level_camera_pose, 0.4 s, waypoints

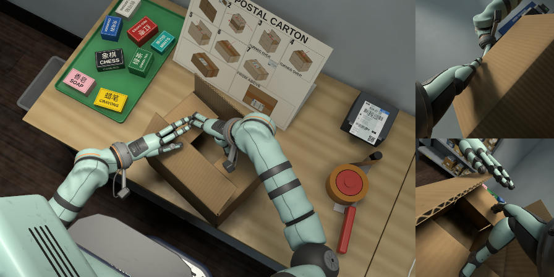R 23 1046 385, -5 100 -6, -73 0 68, 81, tips 14 -31 89, 18 110 90, 5 110 91. L -80 1028 371, 53 78 32, -67 62 -41, 26, tips 47 -87 63, 22 -122 80, 4 -129 85. Base. Camera 1245, 1 94 35, 100 -1 0
R506762346495600494427500568081t500500500i500500500m500500500 L480757343553578532433562459026t500500500i500500500m500500500 B500500500

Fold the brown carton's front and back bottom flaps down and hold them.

R508755344497600497428500569081m497497502 L480758343553579532432562459023i501504502
